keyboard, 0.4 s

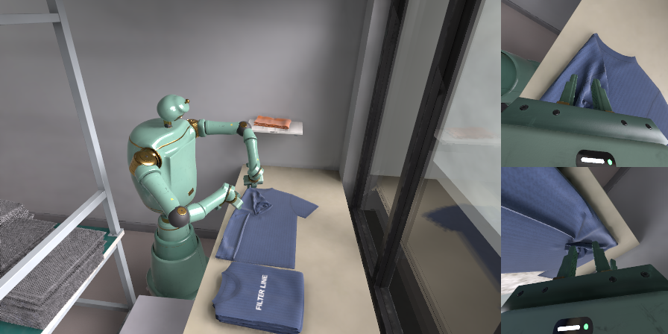R -69 960 1356, 21 79 57, -75 -25 61, 29. L 12 959 1559, -10 81 58, 99 0 17, 28. Base. Camera 1877, 0 47 88, 100 -1 0

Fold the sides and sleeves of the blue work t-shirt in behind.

R> d34 f12 w34 k4 e5 l2 x3 L> d8 f15 w35 q8
